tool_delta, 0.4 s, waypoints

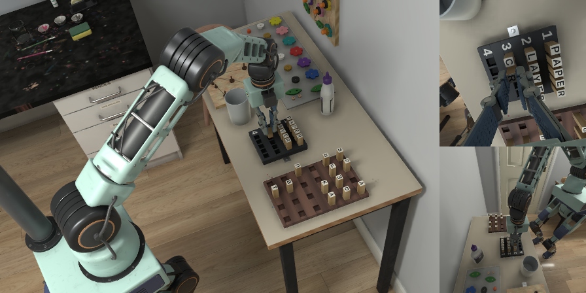R -39 1053 926, -1 100 -1, 95 1 30, 13. Base. Camera 1126, -13 76 63, 99 17 0

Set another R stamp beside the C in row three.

R500500504500500500494 B500500500
